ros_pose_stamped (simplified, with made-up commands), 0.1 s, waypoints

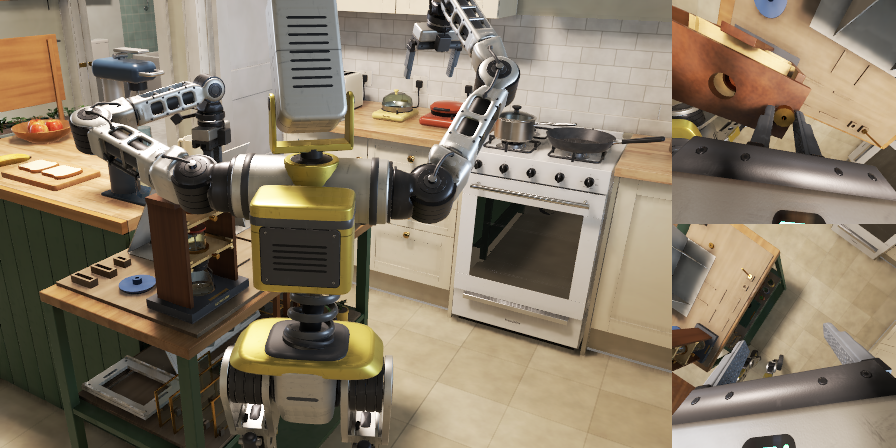R 528 -235 565, 32 12 -94, 37 -93 0, 104. L 385 289 329, 0 1 -100, 97 -22 0, 27. Base. Camera -1051 -136 804, 92 8 -38, 9 -100 1
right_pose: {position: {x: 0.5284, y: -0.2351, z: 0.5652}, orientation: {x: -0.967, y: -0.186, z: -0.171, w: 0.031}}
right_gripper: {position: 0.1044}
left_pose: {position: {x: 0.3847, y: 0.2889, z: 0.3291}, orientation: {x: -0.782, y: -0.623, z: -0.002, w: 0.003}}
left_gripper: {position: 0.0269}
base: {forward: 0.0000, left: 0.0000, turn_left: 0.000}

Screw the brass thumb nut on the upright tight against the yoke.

right_pose: {position: {x: 0.5282, y: -0.2358, z: 0.5654}, orientation: {x: -0.969, y: -0.179, z: -0.166, w: 0.030}}
left_pose: {position: {x: 0.3849, y: 0.2886, z: 0.3293}, orientation: {x: -0.951, y: -0.310, z: 0.000, w: -0.001}}
left_gripper: {position: 0.0183}
